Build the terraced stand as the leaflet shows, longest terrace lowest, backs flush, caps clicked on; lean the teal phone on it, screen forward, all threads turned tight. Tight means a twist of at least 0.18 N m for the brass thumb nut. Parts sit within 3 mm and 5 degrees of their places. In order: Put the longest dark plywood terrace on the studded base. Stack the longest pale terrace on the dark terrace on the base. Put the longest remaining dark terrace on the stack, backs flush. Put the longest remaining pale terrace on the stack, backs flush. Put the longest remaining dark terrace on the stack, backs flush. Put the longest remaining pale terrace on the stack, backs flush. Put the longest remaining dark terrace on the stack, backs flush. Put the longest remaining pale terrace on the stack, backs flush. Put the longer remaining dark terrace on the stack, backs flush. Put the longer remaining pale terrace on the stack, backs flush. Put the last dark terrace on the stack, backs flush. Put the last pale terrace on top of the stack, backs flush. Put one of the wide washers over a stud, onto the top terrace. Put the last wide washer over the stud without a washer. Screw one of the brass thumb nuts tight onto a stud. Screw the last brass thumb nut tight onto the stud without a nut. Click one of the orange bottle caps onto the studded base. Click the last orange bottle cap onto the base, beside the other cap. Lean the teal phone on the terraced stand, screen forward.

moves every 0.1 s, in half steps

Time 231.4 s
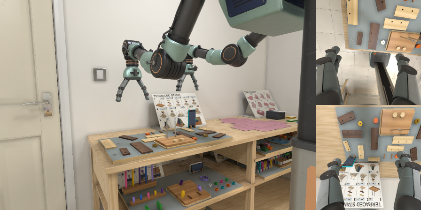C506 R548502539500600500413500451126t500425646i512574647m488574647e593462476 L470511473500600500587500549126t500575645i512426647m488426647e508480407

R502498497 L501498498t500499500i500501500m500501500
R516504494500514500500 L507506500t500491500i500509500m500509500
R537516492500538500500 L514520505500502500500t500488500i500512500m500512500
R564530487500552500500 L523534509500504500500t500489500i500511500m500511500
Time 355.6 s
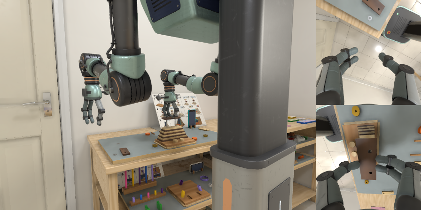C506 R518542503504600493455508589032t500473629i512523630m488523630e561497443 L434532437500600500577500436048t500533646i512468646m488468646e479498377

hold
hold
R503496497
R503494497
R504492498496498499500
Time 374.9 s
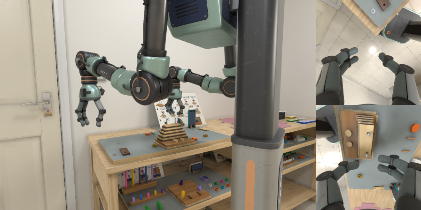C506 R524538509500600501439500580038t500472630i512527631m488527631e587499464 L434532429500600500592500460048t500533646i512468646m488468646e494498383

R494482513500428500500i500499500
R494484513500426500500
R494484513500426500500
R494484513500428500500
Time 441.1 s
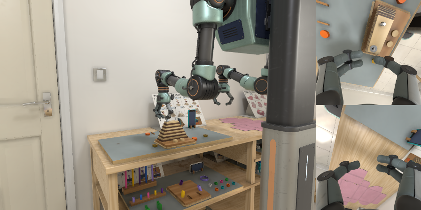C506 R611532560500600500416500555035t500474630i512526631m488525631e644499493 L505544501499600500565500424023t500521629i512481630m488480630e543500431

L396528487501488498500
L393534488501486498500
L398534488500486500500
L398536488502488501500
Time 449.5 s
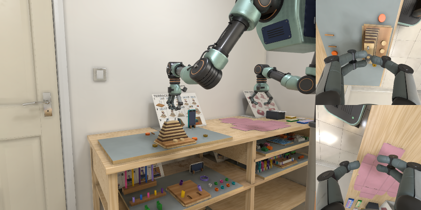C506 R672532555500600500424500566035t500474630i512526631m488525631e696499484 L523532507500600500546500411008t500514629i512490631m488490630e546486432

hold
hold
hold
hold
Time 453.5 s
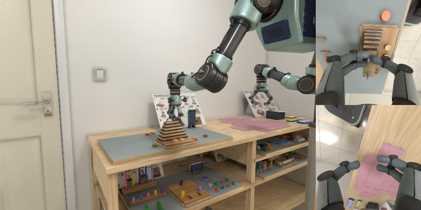C506 R672532555500600500424500566035t500474630i512526631m488525631e696499483 L524547508500600500545500411004t500513629i512493630m488491630e552490433

Lt500502500i500498500m500498500
Lt500503500i500496500m500497500
Lt500504500i500493500m500493500
Lt500502500i500493501
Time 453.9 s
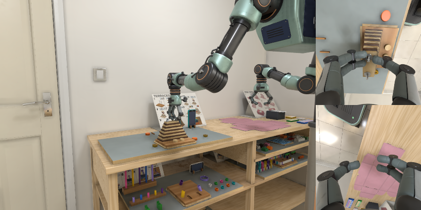C506 R672532555500600500424500566035t500474630i512526631m488525631e696499483 L524547508500600500545500411012t500517629i512488630m488487630e552490433

hold
hold
hold
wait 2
L503482499
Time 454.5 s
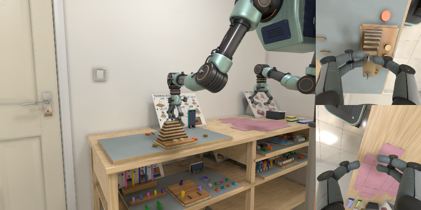C506 R672532555500600500424500566035t500474630i512526631m488525631e696499483 L524547508500600500545500411016t500517629i512485630m488484630e552490433

L503464499
L501456498
L502458496
L502474496
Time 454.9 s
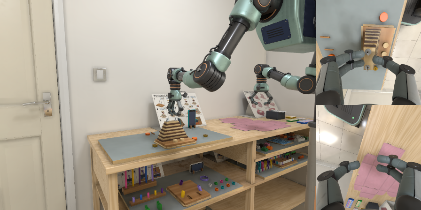C506 R672532555500600500424500566035t500474630i512526631m488525631e696499483 L524539507500600500545500411016t500517629i512484630m488484630e550489432

L501488498
hold
hold
Lt500500501
Lt500507507i500493507m500493507
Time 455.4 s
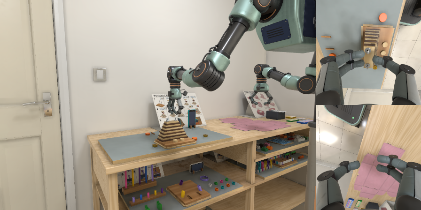C506 R672532555500600500424500566035t500474630i512526631m488525631e696499483 L524538507500600500545500411016t500517629i512484630m488484630e549488432

Lt500523516i500475516m500476516
Lt500542516i500461516m500461516
Lt500546509i500456509m500455509
Lt500534500i500469501
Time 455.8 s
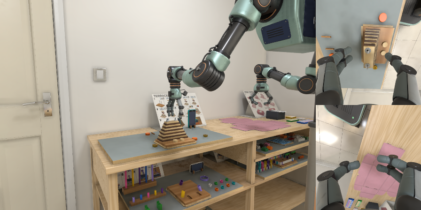C506 R672532555500600500424500566035t500474630i512526631m488525631e696499483 L524538507500600500545500411094t500557648i512446649m488446649e549488432

Lt500518497i500481498m500481498
Li500490498m500491498
Li500495499
hold
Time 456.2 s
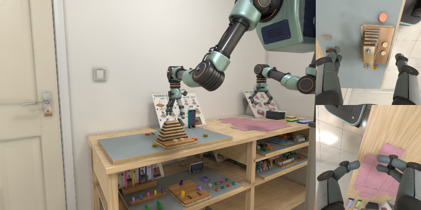C506 R672532555500600500424500566035t500474630i512526631m488525631e696499483 L524538507500600500545500411126t500575646i512426647m488427647e549488432

Lt500495500i500504500m500503500
L503490499t500487500i500512500m500512500
L503484499t500488500i500511500
L508484502t500491500i500511500m500509499
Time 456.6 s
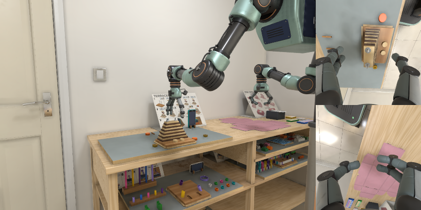C506 R672532555500600500424500566035t500474630i512526631m488525631e696499483 L524536507500600500545500411110t500564646i512437647m488437647e548488432

L516488503500498500500t500493500i500511500m500509499
L526498506500488500500i500511500m500510500
L532506506500478500500t500495500i500511500m500511500
L536512508500472500500t500494500i500511500m500512500
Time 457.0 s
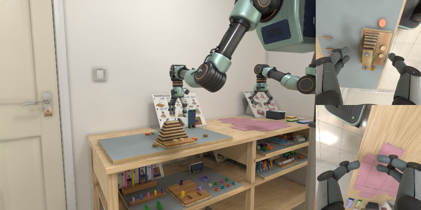C506 R672532555500600500424500566035t500474630i512526631m488525631e696499483 L529536509500600500552500415090t500556646i512450647m488448647e552490434

L536514508500470500500t500493500i500511500m500511500
L538516509500470500500t500492500i500511500m500511500
L538516509500470500500t500492500i500511500m500512500
L536516508500470500500t500491500i500512500m500512500
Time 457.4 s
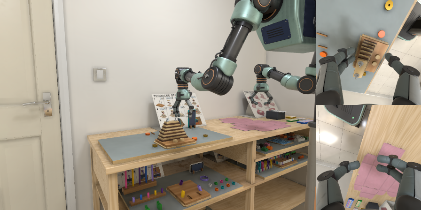C506 R672532555500600500424500566035t500474630i512526631m488525631e696499483 L536540511500600500570500428068t500547646i512463647m488462647e560494436

L536518508500470500500t500491500i500512500m500512500
L536518508500470500500t500491500i500507500m500511500
L536518508500470500500t500489500i500506500m500506500
L536518508502470501500t500488500i500504500m500504500
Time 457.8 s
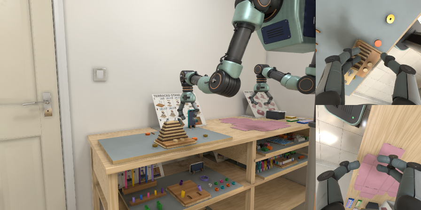C506 R672532555500600500424500566035t500474630i512526631m488525631e696499483 L544544513500600500584499445045t500536646i512474647m488475647e568497438

L536518508502470501500i500502500m500501500
L536516508500470500500t500497499i500505499m500504499
L535516510500470500500t500496500i500501500m500501500
L535518510500470500500t500496499i500503499m500502499
